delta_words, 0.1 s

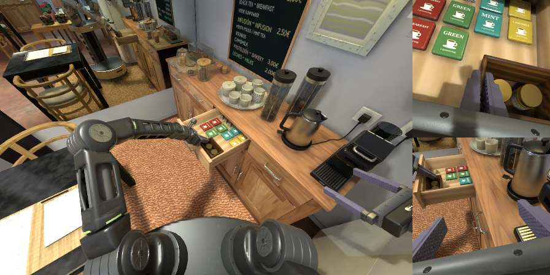R 427 441 188, -29 50 82, 89 -18 43, 110. L -3 709 570, 57 73 37, 54 -1 -84, 6. Camera 1510, 0 77 64, 100 0 0

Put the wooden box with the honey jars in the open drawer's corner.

R right 0 tipaway 0 L left 3 up 2 near 3 tipaway 0 close 6
